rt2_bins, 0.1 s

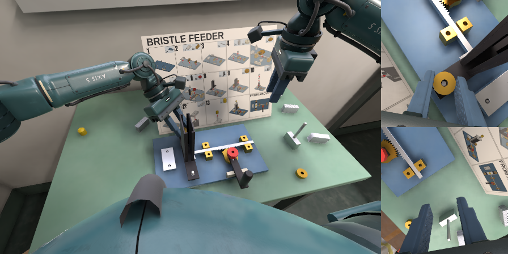R 400 -300 981, 0 0 -100, 94 -34 0, 32. L 424 -59 862, -40 -41 -82, -71 70 -1, 27. Base. Head -12 50. Camera 105 -16 1256, 63 -13 -77, -21 -98 0

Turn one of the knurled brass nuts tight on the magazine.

0 128 128 128 128 128 128 180 128 128 128 128 128 128 157 128 128 128 128 128
